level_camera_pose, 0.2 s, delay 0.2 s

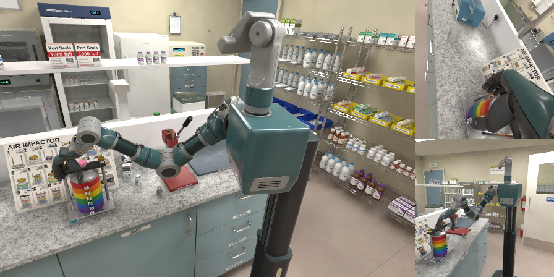R -466 537 703, 1 100 0, -98 1 19, 61, tips 15 9 124, 21 84 125, 4 84 125, -12 85 122, -28 87 109. Base. Camera 789, 2 45 89, 100 -5 0
R384634426501600500402501519061t500500500i500500500m500500500r500500500l500500500 B500500500

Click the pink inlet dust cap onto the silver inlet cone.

R396628419500600500408500540061
